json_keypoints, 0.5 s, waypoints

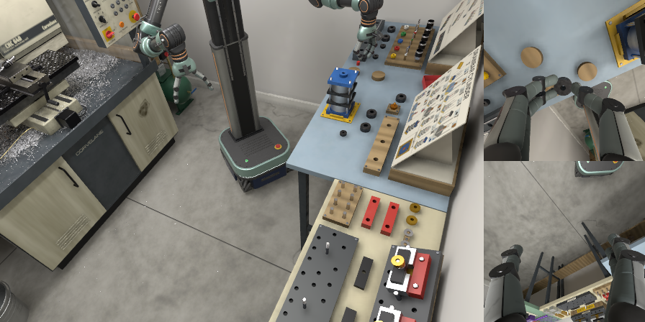R 437 -361 1097, 12 2 -99, 0 100 2, 126, tips 0 -75 146, 12 74 147, -12 74 147. L 503 421 995, 0 0 -100, 7 -100 0, 19, tips 0 18 145, 12 -18 147, -12 -18 146. Base. Camera 1553 -525 1866, -65 17 -74, 41 90 -15
{"right": {"points": [423.6, -364.0, 1216.6, 437.7, -434.3, 1095.8, 437.3, -288.3, 1099.1], "thumb": [0.0, -74.9, 145.6], "index": [11.5, 73.6, 146.7], "middle": [-11.5, 73.6, 146.7]}, "left": {"points": [503.7, 420.3, 1115.2, 504.6, 401.5, 995.1, 502.0, 440.0, 995.3], "thumb": [0.0, 18.1, 144.8], "index": [11.5, -17.7, 146.5], "middle": [-11.5, -17.7, 146.1]}, "base": [0.0, 0.0, 0.000]}

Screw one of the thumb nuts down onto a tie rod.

{"right": {"points": [423.7, -364.3, 1216.4, 437.9, -434.6, 1095.6, 437.5, -288.5, 1098.9]}, "left": {"points": [582.6, 316.6, 1186.6, 582.9, 305.1, 1066.6, 581.3, 328.7, 1066.6], "thumb": [0.0, 8.8, 141.4], "index": [11.5, -10.5, 144.2], "middle": [-11.5, -10.7, 143.9]}}
